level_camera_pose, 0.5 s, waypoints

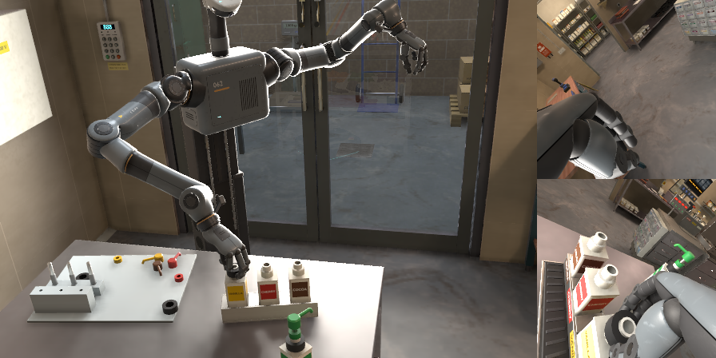R -157 877 1267, 0 100 1, 75 1 -66, 36, tips 16 20 123, 26 73 125, 6 71 124, -13 42 58. L 463 526 1892, 0 100 0, -87 0 49, 5, tips 17 -36 124, 24 -57 125, 6 -57 125, -13 -40 67. Base. Camera 1906, -3 43 90, 100 7 0
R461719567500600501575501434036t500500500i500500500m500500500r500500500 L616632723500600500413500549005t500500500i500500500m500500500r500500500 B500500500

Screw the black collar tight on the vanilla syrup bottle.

R461719566501600500489500401021t504527493i499486497m500489496r500500499 L616632723500600501413500549005
